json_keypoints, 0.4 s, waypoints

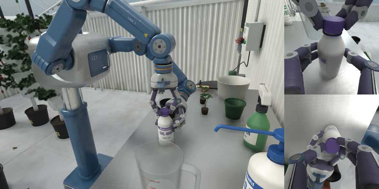R 596 -192 152, 0 0 -100, -97 -25 0, 23, tips 0 -21 145, 12 17 146, -12 20 146. L 594 -184 86, -17 -95 -28, -98 17 0, 49, tips 0 32 145, 12 -33 146, -12 -35 146. Camera 760 -716 451, -40 83 -39, 91 40 -8
{"right": {"points": [596.0, -192.0, 272.5, 616.2, -186.7, 152.4, 574.9, -197.2, 152.5], "thumb": [0.0, -20.9, 144.5], "index": [11.5, 17.2, 145.9], "middle": [-11.5, 20.4, 146.3]}, "left": {"points": [614.4, -70.0, 118.7, 560.2, -177.5, 85.6, 628.4, -189.6, 85.7], "thumb": [0.0, 32.3, 144.7], "index": [11.5, -33.4, 146.0], "middle": [-11.5, -34.8, 145.8]}}

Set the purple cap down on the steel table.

{"right": {"points": [596.8, -191.3, 273.0, 609.5, -186.8, 153.0, 582.8, -197.1, 153.1], "thumb": [0.0, 6.5, 132.1], "index": [11.5, -3.9, 136.9], "middle": [-11.5, -3.9, 136.4]}, "left": {"points": [615.4, -70.0, 117.9, 567.3, -178.7, 85.5, 621.9, -188.5, 84.9], "thumb": [0.0, 3.0, 134.1], "index": [11.5, -7.3, 139.1], "middle": [-11.5, -8.0, 138.9]}}
